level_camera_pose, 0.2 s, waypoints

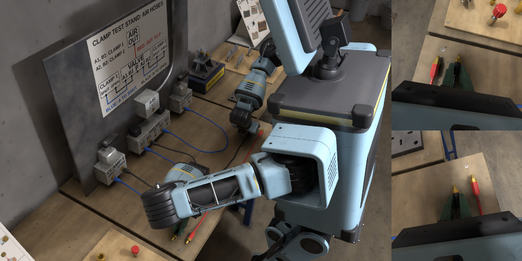R 252 1063 1190, 32 80 51, 85 -1 -52, 14. L -52 1064 676, -30 80 -52, -86 1 51, 14. Base. Camera 1082, 1 67 75, 100 -1 0
R563766547532580551585499448014 L487766419470580448414501551014 B500500500

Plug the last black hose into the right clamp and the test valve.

R563765547532580551585499448000 L487766419470580448414501551000
